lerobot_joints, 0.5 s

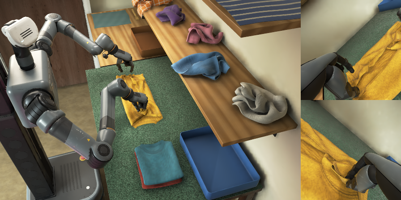R joints 40 47 -55 126 24 -89 74, 524 -74 32, 1 0 -100, 100 -1 1, 0, tips 14 37 124, 24 49 124, 6 45 63, -14 43 56. L joints 44 89 -52 137 53 -57 61, 521 206 93, 2 -1 -100, -98 20 -2, 24, tips 17 -19 124, 26 -74 125, 6 -44 75, -13 -40 66. Torso joints 508. Base. Camera 275 -1099 1070, 21 70 -68, 95 -30 -2
{"right_j1.pos": 39.9, "right_j2.pos": 47.3, "right_j3.pos": -55.5, "right_j4.pos": 126.5, "right_j5.pos": 23.6, "right_j6.pos": -89.2, "right_j7.pos": 74.4, "right_grip.pos": 0, "right_thumb_x.pos": 13.8, "right_thumb_y.pos": 37.1, "right_thumb_z.pos": 124.1, "right_index_x.pos": 23.6, "right_index_y.pos": 48.6, "right_index_z.pos": 124.3, "right_middle_x.pos": 5.6, "right_middle_y.pos": 45.4, "right_middle_z.pos": 62.9, "right_ring_x.pos": -13.6, "right_ring_y.pos": 43.3, "right_ring_z.pos": 56.1, "left_j1.pos": 44.1, "left_j2.pos": 89.5, "left_j3.pos": -51.7, "left_j4.pos": 137.1, "left_j5.pos": 52.7, "left_j6.pos": -56.9, "left_j7.pos": 60.5, "left_grip.pos": 25, "left_thumb_x.pos": 16.9, "left_thumb_y.pos": -18.6, "left_thumb_z.pos": 123.5, "left_index_x.pos": 26.0, "left_index_y.pos": -73.8, "left_index_z.pos": 124.8, "left_middle_x.pos": 5.6, "left_middle_y.pos": -44.0, "left_middle_z.pos": 75.0, "left_ring_x.pos": -13.1, "left_ring_y.pos": -40.0, "left_ring_z.pos": 66.4, "t1.pos": 507.6, "forward.pos": 0.0, "left.pos": 0.0, "turn_left.pos": 0.0}

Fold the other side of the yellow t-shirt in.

{"right_j1.pos": 38.6, "right_j2.pos": 48.0, "right_j3.pos": -55.6, "right_j4.pos": 129.8, "right_j5.pos": 22.7, "right_j6.pos": -91.0, "right_j7.pos": 75.6, "right_grip.pos": 0, "right_thumb_x.pos": 17.9, "right_thumb_y.pos": 51.3, "right_thumb_z.pos": 119.8, "right_index_x.pos": 22.8, "right_index_y.pos": 36.2, "right_index_z.pos": 119.2, "right_middle_x.pos": 5.6, "right_middle_y.pos": 45.4, "right_middle_z.pos": 62.8, "right_ring_x.pos": -13.4, "right_ring_y.pos": 42.8, "right_ring_z.pos": 56.2, "left_j1.pos": 44.1, "left_j2.pos": 89.5, "left_j3.pos": -51.7, "left_j4.pos": 137.1, "left_j5.pos": 52.7, "left_j6.pos": -56.9, "left_j7.pos": 60.5, "left_grip.pos": 25, "left_thumb_x.pos": 16.9, "left_thumb_y.pos": -18.2, "left_thumb_z.pos": 123.7, "left_index_x.pos": 26.2, "left_index_y.pos": -74.2, "left_index_z.pos": 124.7, "left_middle_x.pos": 5.6, "left_middle_y.pos": -44.0, "left_middle_z.pos": 75.1, "left_ring_x.pos": -13.3, "left_ring_y.pos": -40.2, "left_ring_z.pos": 65.7, "t1.pos": 507.7, "forward.pos": 0.1, "left.pos": 0.0, "turn_left.pos": 0.0}
